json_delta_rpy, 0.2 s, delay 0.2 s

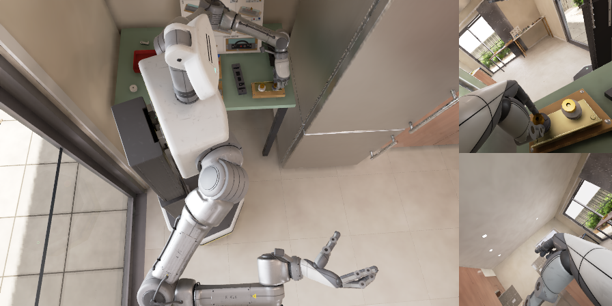R 313 -532 469, 96 24 13, 18 -91 37, 104, tips 9 -10 133, 25 112 135, 7 113 135, -11 113 131. L 558 258 57, 0 0 -100, 16 99 0, 10, tips 15 -31 134, 16 -68 136, 7 -47 79, -11 -43 70. Base. Camera -22 -415 1263, 16 32 -93, 92 -39 2

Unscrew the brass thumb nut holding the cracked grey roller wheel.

{"right": {"position": {"x": -0.6, "y": 0.2, "z": 0.2}}, "left": {"position": {"x": -0.5, "y": -0.1, "z": 0.0}, "rotation": {"roll": -0.1, "pitch": 0.2, "yaw": 22.5}, "grip": 0.00, "middle": {"middle_x": 0.1, "middle_y": -0.2, "middle_z": -2.6}, "ring": {"ring_x": 0.0, "ring_y": -0.1, "ring_z": -2.8}}}
